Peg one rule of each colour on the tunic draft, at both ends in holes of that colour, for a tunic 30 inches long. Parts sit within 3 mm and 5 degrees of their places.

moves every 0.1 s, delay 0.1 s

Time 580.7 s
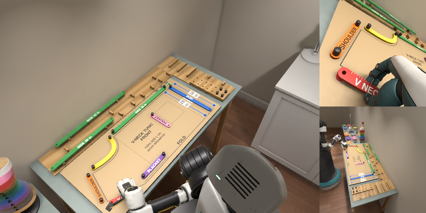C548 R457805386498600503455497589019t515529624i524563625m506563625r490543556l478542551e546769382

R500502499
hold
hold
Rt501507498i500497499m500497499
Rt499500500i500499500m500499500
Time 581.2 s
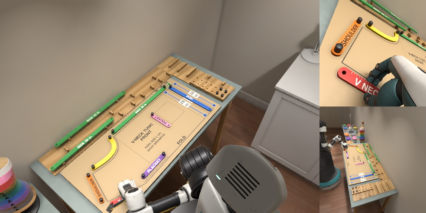C548 R457807386498600503455497589019t515529624i524563625m506563625r490543556l478542551e547769382

Rt500498500i500502500m500502500
Rt500496500i500504500m500504500
Rt500496500i500505500m500505500
Ri500505500m500504500
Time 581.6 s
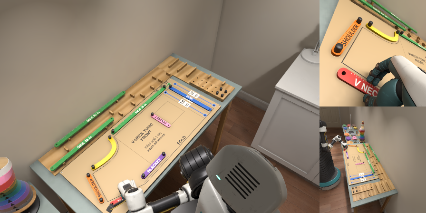C548 R457807386498600503455497589025t515525624i524566625m506566625r490543556l478542551e547769382

Rt500499500m500503500r500499502l500499501
Rr500498506l501498505
R499494499r500498504l500498504
R499486499r500498507l501498504
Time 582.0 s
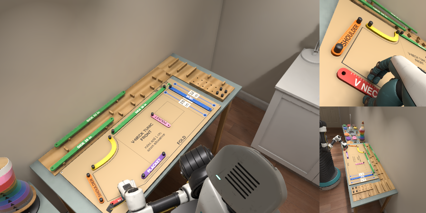C548 R457807386498600503455497589031t514523624i524570625m507570625r490542559l479540554e547769382

R499477499l500499505
R499471499r500499505
R495469500500499500500
R488472501500498499500
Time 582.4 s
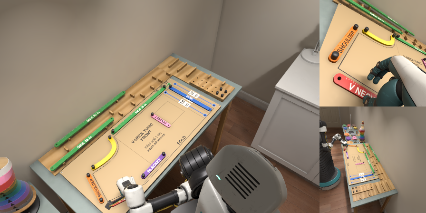C548 R457798386498600503455497589031t514523624i524570625m507570625r490540565l478539559e545769383

R483479502500496499500
R482488502500495500500
R486495501501496500500
R493498500
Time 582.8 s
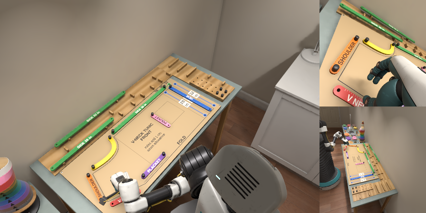C548 R450791387498600502450497586031t514523624i524570625m507570625r490540566l478539559e537769388

hold
hold
hold
hold
B499499499
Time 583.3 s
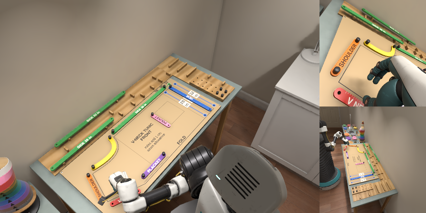C548 R450791387498600503449496586031t514523624i524570625m507570625r490540566l478539559e535769389

B497496497
B496493495
B494491493
B492489490
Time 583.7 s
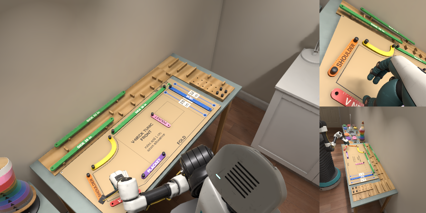C548 R450791389498600503450496586031t514523624i524570625m507570625r490540566l478539559e536769391

B489486488
B488483486
B486481485
B485479483
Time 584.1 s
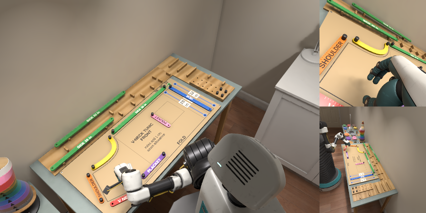C548 R455791399499600503453496588031t514523624i524570625m507570625r490540566l478539559e540769398

B483476480
B481474478
B480473477
B479471476
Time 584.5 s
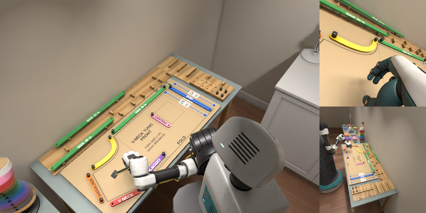C548 R462791416499600503458496591031t514523624i524570625m507570625r490540566l478539559e548769410

B477469475
B476468473
B475466472
B474465470
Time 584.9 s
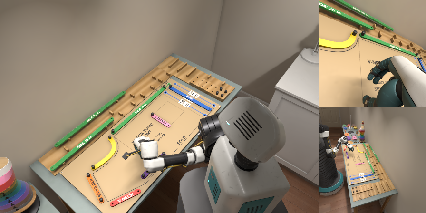C548 R475791438499600503465496594031t514523624i524570625m507570625r490540566l478539559e559769424

B473464470
B472463469
B472462469
B471462468
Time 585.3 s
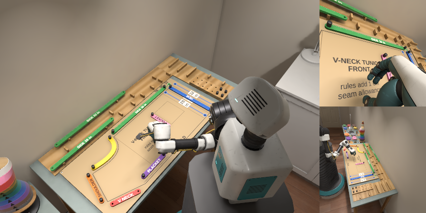C548 R491791462499600504473496596031t514523624i524570625m507570625r490540566l478539559e574769441

B471461467
B471461467
B471461468
B471462468
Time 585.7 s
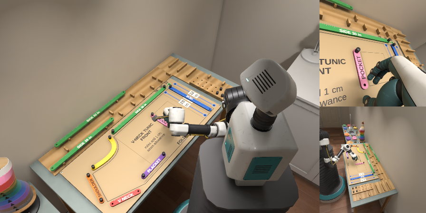C548 R511791486500600504483496598031t514523624i524570625m507570625r490540566l478539559e592769457

B471462468
B472462468
B472462468
B473464469
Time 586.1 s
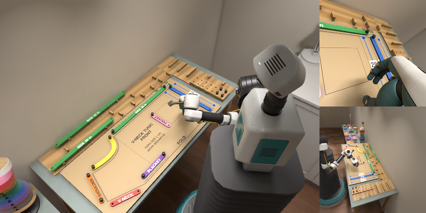C548 R533791508500600504492496600031t514523624i524570625m507570625r490540566l478539559e611769472

B473465470
B475466472
B476467473
B477468474
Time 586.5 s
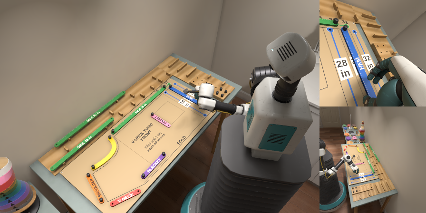C548 R556791527500600504501496600031t514523624i524570625m507570625r490540566l478539559e630769483

B478470475
B479472476
B480474478
B482476480
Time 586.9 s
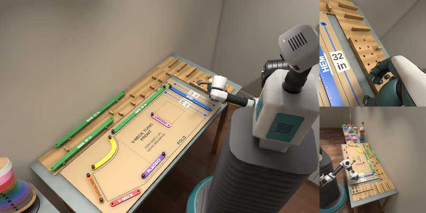C548 R576791541500600504509496600031t514523624i524570625m507570625r490540566l478539559e646769492

B484478482
B486480483
B488482485
B489485487
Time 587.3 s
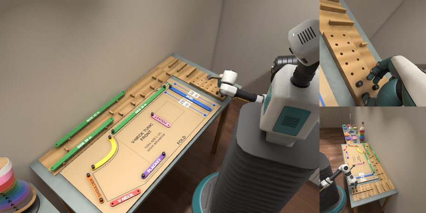C548 R590791549501600504513496599031t514523624i524570625m507570625r490540566l478539559e659769498

B491487490
B492490492
B495492494
B497495496
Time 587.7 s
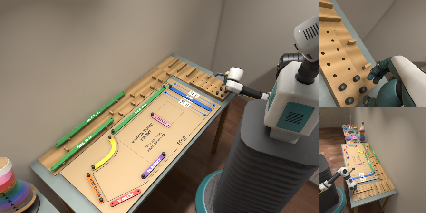C548 R601791555501600504517496598031t514523624i524570625m507570625r490540566l478539559e667769501

hold
hold
hold
hold
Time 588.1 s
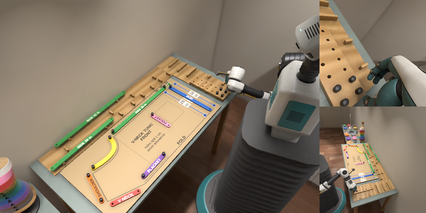C548 R603791557501600504518496598031t514523624i524570625m507570625r490540566l478539559e668769501

hold
R500510502t501504500i500496500m500496500
R501520503500499500500t501505500i500495500m500495500
R501525503t500501500i500499500m500499500
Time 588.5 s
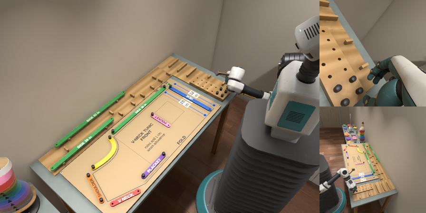C548 R602792557501600504518496598030t515524624i524569625m507569625r490540566l478539559e669769501

R500523502500499500500t500505499i499498499m500498499r500500499
R499520501t500502500i500499500m500499500r500501500
R499516500t500504499i500497499m500497499
R499509500t501507498i500495499m500495499r500500498l501501498
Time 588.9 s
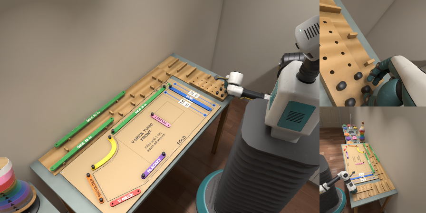C548 R603802558501600503517497599021t515529624i523566625m507566625r490540566l478539559e671768500

Rt501511497i499494499m499494498r500500497
Rt500499501i500502501m500501501r500500501l501500500
Rt499494502l500500502
Rt499492502r500500502
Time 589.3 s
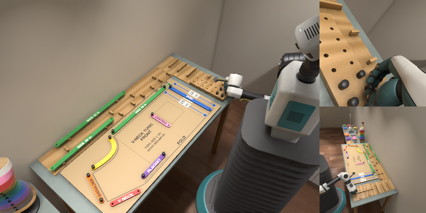C548 R603804558501600503517497599011t516535622i523562625m506561624r490540564l479540558e671769499

Rt500496501i500501500l500500501
Rt500505500i500495500m500495500
Rt500506500i500495500
Rt500506500i500495500m500495500
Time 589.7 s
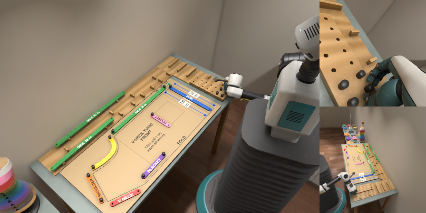C548 R603804558501600503517497599020t515529625i524564625m506564625r490541566l479539560e671769499

Ri500497500m500498500
Rt500504499i500498499m500498499l500500499
Rt501508497i499497499m500497498r500500497l500500497
Rt501511496i499496498m499495497
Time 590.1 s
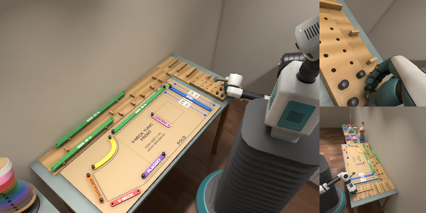C548 R603804558501600503517497599011t515534625i524560625m506559625r490541566l479539560e671769499

Rr500500497l501500497
Ri499494498r500500497l501501498
Rm500495499l501501498
Rr500500497l500500498
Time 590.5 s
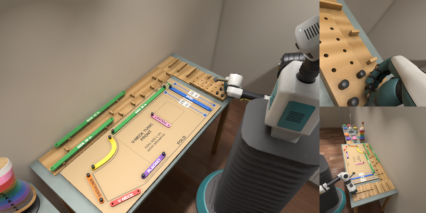C548 R603804558501600503517497599008t515536624i524560625m506558624r490540562l479540556e671769499

Rm500496499r500500497l500500498
R499493499
R499482499r499501497l500501498
R498471498500499500500
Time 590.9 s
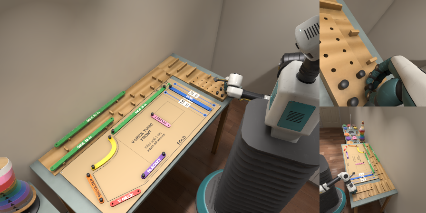C548 R603804558501600503517497599008t515535624i524559625m506558625r491540559l479540554e671768499

R496467497500498500500
R493472496500494500500r500501499l500501498
R491482495500487500500
R491492494500482500500
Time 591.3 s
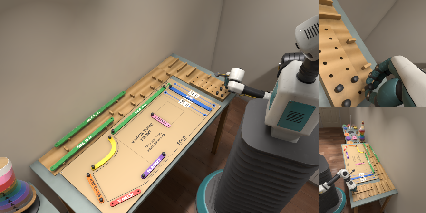C548 R602793557500600503513497599008t515536624i524559625m506558625r490541557l478541552e670768503

R491497494500479500500r500501499
R490498494500479500500
R490498494500479500500
R490498494500479500500
